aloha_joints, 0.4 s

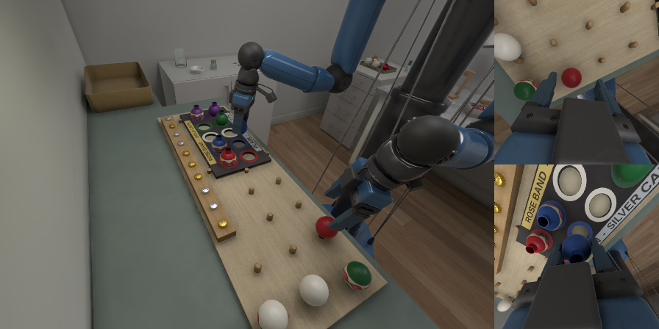R joints 26 -5 115 2 -104 35, 391 -359 99, 11 -2 -99, -86 -50 -8, 52. L joints -16 3 108 14 -98 -29, 463 49 118, 14 -29 -95, -76 -65 9, 74. Torso joints 808. Base. Camera 836 130 511, -53 -53 -66, -74 67 7
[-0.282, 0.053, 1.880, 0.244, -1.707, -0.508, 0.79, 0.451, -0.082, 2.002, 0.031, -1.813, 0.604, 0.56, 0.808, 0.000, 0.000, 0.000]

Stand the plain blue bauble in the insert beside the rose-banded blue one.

[-0.334, 0.046, 1.846, 0.125, -1.676, -0.499, 0.79, 0.380, -0.100, 1.958, -0.084, -1.740, 0.625, 0.49, 0.808, 0.000, 0.000, 0.000]
